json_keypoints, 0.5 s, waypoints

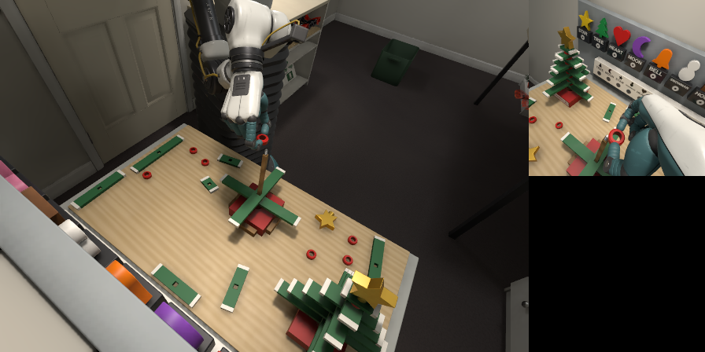R 569 -302 270, 29 22 -93, 60 -80 0, 10, tips 18 29 107, 18 63 108, 7 45 62, -10 43 56, -22 42 51. Base. Camera 876 -555 637, -48 43 -77, 56 82 11
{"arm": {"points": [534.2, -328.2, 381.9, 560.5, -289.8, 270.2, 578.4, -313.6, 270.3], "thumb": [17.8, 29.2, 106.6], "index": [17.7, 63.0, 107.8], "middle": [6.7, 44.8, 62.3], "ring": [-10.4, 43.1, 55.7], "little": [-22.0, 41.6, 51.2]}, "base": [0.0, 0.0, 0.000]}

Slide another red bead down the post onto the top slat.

{"arm": {"points": [547.9, -322.7, 362.2, 577.1, -288.2, 250.6, 589.2, -304.2, 250.6], "thumb": [16.8, 35.2, 103.6], "index": [19.0, 53.6, 103.5], "middle": [6.7, 44.9, 62.3], "ring": [-10.6, 43.4, 55.4], "little": [-21.3, 40.8, 51.4]}, "base": [0.1, 0.0, 0.000]}
